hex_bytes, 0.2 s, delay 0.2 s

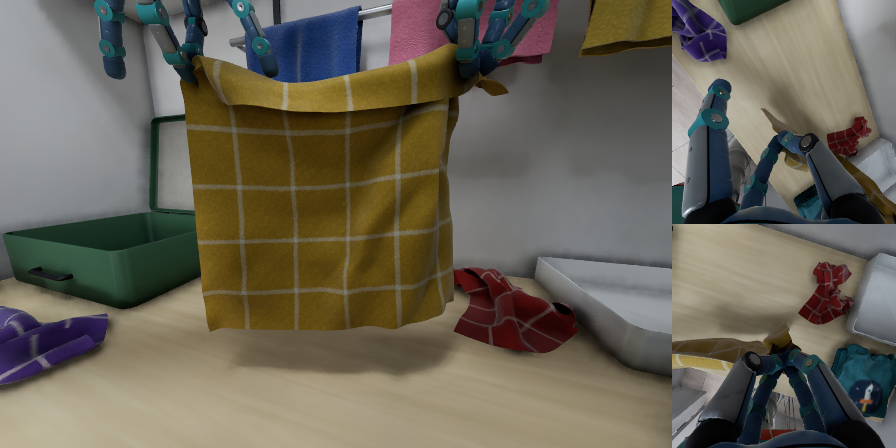R 128 -100 246, 1 94 34, 68 24 -69, 0, tips 0 -3 120, 5 0 123, 0 6 123, -9 0 123. L -139 -100 257, 1 94 34, 3 -34 94, 0, tips 0 0 122, 76 0 122, 0 -8 124, -75 0 122. Base. Head 2 12. Camera 1051, 0 21 98, 100 0 0

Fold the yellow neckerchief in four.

800800800800800800FFF800800800800800800800800800800800800800800800800800800FFF800800800800800800800800800800800800800800800800800
